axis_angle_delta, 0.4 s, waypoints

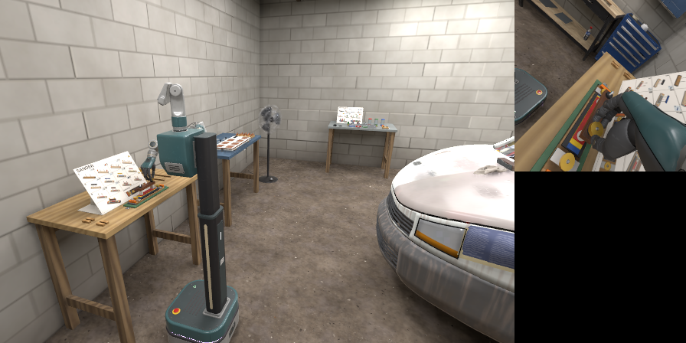R 451 -216 111, -1 0 -100, -7 100 0, 18, tips 13 31 124, 24 64 125, 6 63 125, -9 40 60, -21 40 55. Base. Camera -759 1225 768, 29 -90 -33, -95 -30 0

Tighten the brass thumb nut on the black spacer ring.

position: -0.3 0.0 0.0; rotation: -0.02 0.00 -1.00 39.6; gripper: 0.2; thumb: 0.6 2.9 -1.2; index: -0.3 -1.6 -0.6; middle: -0.1 -1.3 -0.6; ring: 0.0 0.1 -0.3; little: 0.0 0.1 -0.2
base: 0.0 0.0 0.0
